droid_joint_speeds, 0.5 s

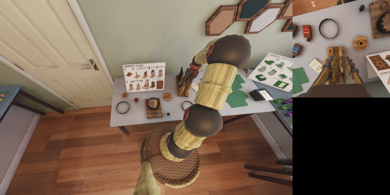R joints 36 17 29 90 0 45 164, 496 -341 192, -1 0 -100, 34 94 0, 31. Torso joints 267. Base. Camera 41 170 941, 48 -13 -87, -26 -97 0

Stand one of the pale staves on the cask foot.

[0.00, 0.00, 0.01, 0.01, 0.01, -0.03, 0.00, 1.00, 0.000, 0.000, 0.000, 0.000]
